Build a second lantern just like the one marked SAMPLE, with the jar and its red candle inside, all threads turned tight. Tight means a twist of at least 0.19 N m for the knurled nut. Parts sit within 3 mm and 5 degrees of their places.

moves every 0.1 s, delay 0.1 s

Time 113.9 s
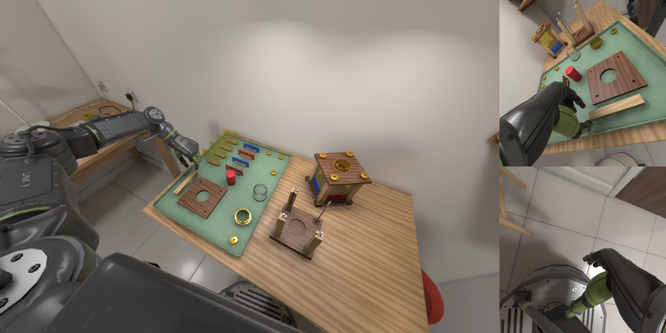C548 R571745184464576554551565443096t515488623i521606624m504606625r487607622l472604602e562619169 L444628364500600499403500523017t515475624i515431626m506456574r490460566l478461560e400560307 E519548

L497498505501482500500e490494490
L497498505501481500500
L497499504500481500500
L497499504500482500500
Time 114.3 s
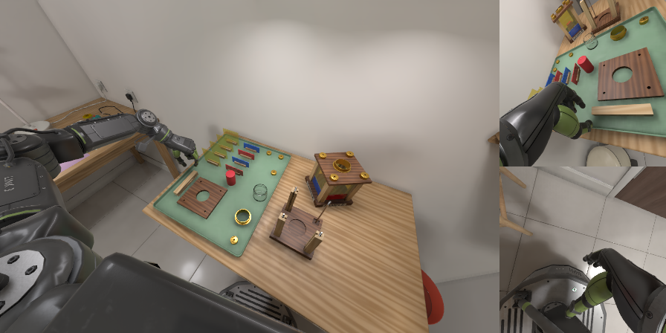C548 R572745184464576554551565443096t515488623i521606624m504606625r487607622l472604602e562619169 L442628366500600500400500494017t515475624i515431626m506456574r490460566l478461560e395558303 E519548

L497498504500482500500
L497498503500481500500
L497498503501481500500
L497499503501482500500
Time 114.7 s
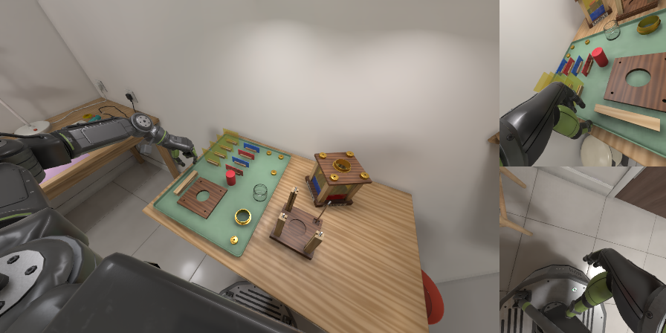C548 R572745184464576554551565443096t515488623i521606624m504606625r487607622l472604602e562619169 L441627368500600499406500466017t515475624i515431626m506456574r490460566l478461560e391557298 E519548

L497499502500482500500
L497499501500481500500
L497499500500481501500
L498499499500482501500
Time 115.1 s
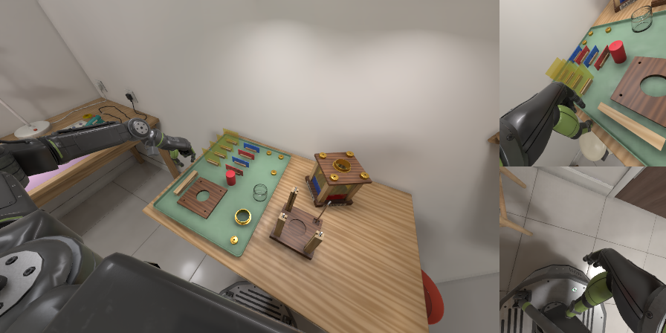C548 R572745184464576554551565443096t515488623i521606624m504606625r487607622l472604602e562619169 L439627369500600500419500441017t515475624i515431626m506456574r490460566l478461560e388556293 E519548

L498498499500482500500
L498499499500481500500
L497499498500481500500
L498499497500481500500
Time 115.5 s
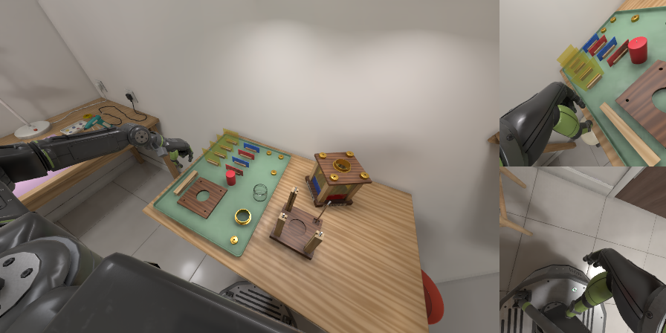C548 R572745184464576554551565443096t515488623i521606624m504606625r487607622l472604602e562619169 L437627368500600500438500421017t515475624i515431626m506456574r490460566l478461560e385555289 E519548

L498499497500481500500
L498500496500481500500
L498499495500481500500
L499499495500481500500
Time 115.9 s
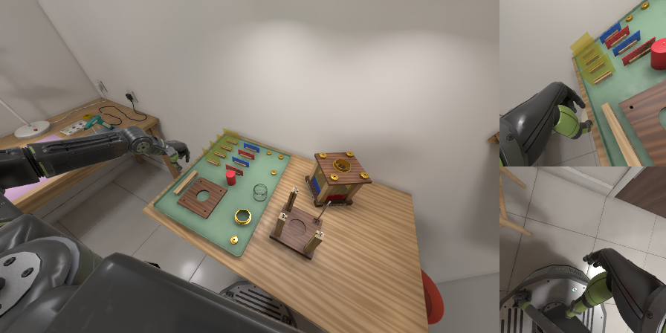C548 R572745184464576554551565443096t515488623i521606624m504606625r487607622l472604602e562619169 L436627366500600500462501407017t515475624i515431626m506456574r490460566l478461560e384555286 E519548

L499499494500481500500
L499500493499481501500
L499500492499481501500
L500500492500482500500
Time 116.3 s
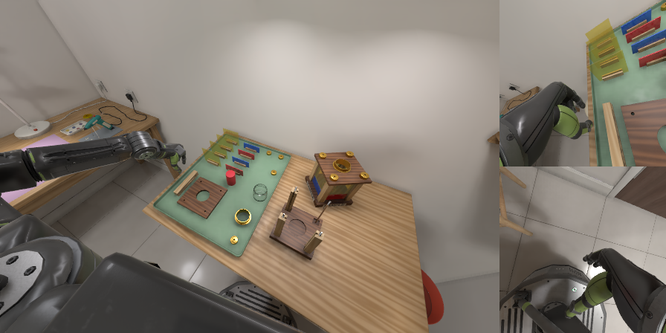C548 R572745184464576554551565443096t515488623i521606624m504606625r487607622l472604602e562619170 L435627363500600500491500400017t515475624i515431626m506456574r490460566l478461560e383555285 E519548

L499500492500482500500
L499500491500481500500
L500500490500481500500
L500500489499481500500
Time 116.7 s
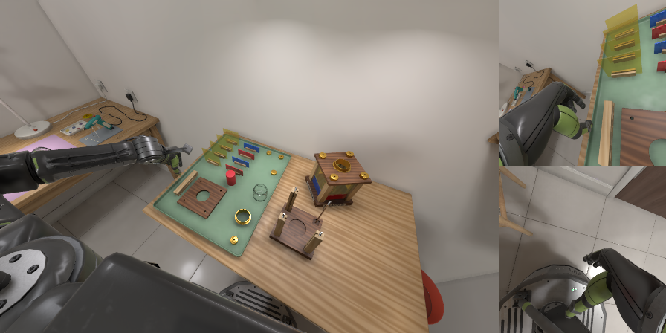C548 R572745184464576554551565443096t515488623i521606624m504606625r487607622l472604602e562619170 L434627359501600501519501402017t515475624i515431626m506456574r490460566l478461560e384556286 E519548

L500500489499482501500
L500500488500482501500e504499509
L501500487500481500500e505498510
L501500488500481500500
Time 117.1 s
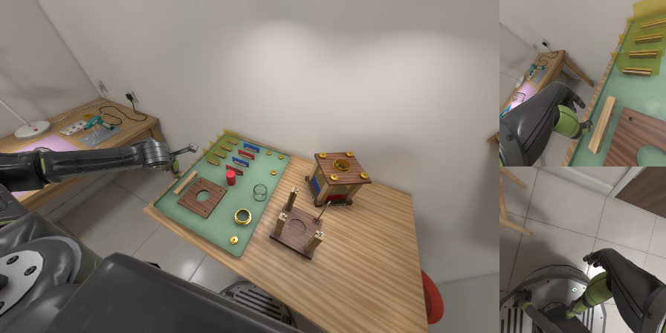C548 R572746184464576554551565443096t515488623i521606624m504606625r487607622l472604602e562619170 L433628354500600501545501411017t515475624i515431626m506456574r490460566l478461560e385556288 E519548

L501501487499482501500
L501500487499482501500
L501500487499482500500
L501500487500482500500
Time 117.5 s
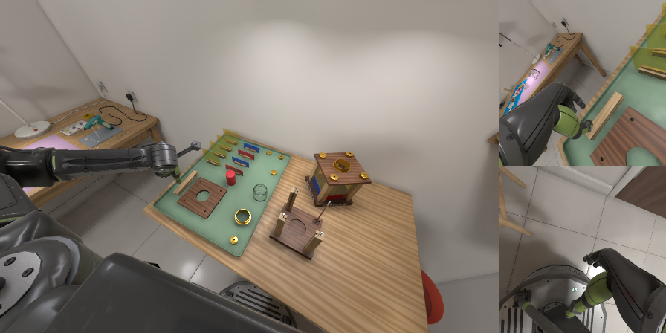C548 R572746184464576554551565443096t515488623i521606624m504606625r487607622l472604602e562619170 L433628348500600501569500427017t515475624i515431626m506456574r490460566l478461560e387556292 E519548

L501500486500481500500
L501501486499482500500
L501500489499486501500
L501500493500490501500
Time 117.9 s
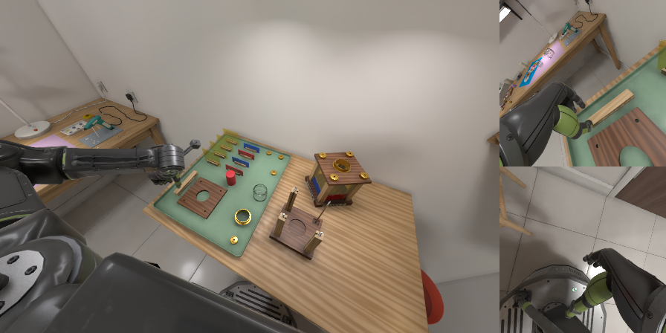C548 R571746184464576554551565443096t515488623i521606624m504606625r487607622l472604602e562619170 L433628342500600500585500448017t515475624i515431626m506456574r490460566l478461560e389557296 E519548

L501500496500494500500
hold
hold
hold
L501499504499504500500
